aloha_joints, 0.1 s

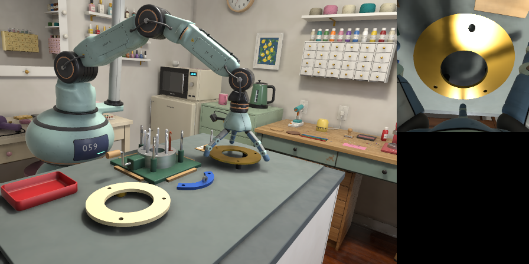R joints -20 53 66 -2 56 -46, 598 216 38, 1 0 -100, 39 92 0, 142, tips 0 -108 128, 97 56 128, -96 55 129. Torso joints 310. Base. Camera 1036 -553 334, -59 76 -25, 78 63 7
[-0.342, 0.917, 1.151, -0.038, 0.982, -0.809, 1.00, 0.000, -0.108, 0.128, 0.097, 0.056, 0.128, -0.096, 0.055, 0.129, 0.310, 0.000, 0.000, 0.000]

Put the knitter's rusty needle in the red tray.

[-0.343, 0.893, 1.146, -0.037, 1.011, -0.809, 1.00, 0.000, -0.110, 0.126, 0.096, 0.055, 0.128, -0.095, 0.055, 0.129, 0.310, 0.000, 0.000, 0.000]
